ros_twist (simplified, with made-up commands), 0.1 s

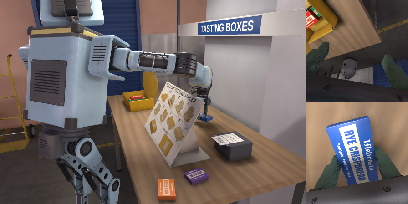R 382 -589 859, 0 0 -100, 93 -38 1, 58. L 459 204 1073, 43 -1 -90, 0 100 -1, 95. Base. Camera -743 -862 1326, 84 44 -31, 46 -89 -4

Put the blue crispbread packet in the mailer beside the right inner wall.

right_twist: {linear: {x: 0.048, y: 0.172, z: 0.166}, angular: {x: 0.02, y: 0.01, z: 0.26}}
right_gripper: {position: 0.048}
left_twist: {linear: {x: 0.000, y: 0.000, z: 0.000}, angular: {x: 0.00, y: 0.00, z: 0.00}}
left_gripper: {position: 0.095}
cmd_vel: {linear: {x: 0.000, y: 0.000}, angular: {z: 0.00}}
